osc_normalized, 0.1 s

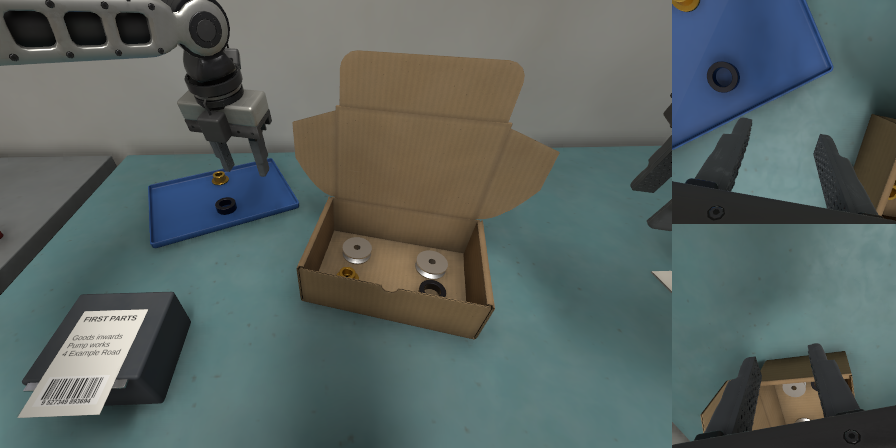R 426 -237 223, 17 -1 -98, -98 3 -17, 41. L 525 260 137, 17 -1 -99, -3 -100 1, 53. Base. Head 12 42. Camera 122 18 408, 73 16 -67, 21 -98 0

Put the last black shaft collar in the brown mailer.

[0.000, 0.000, 0.000, 0.000, 0.000, 0.000, 0.26, 0.050, 0.155, -0.057, 0.000, 0.000, 0.000, 0.03, 0.000, 0.000, 0.000, 0.000, 0.000]
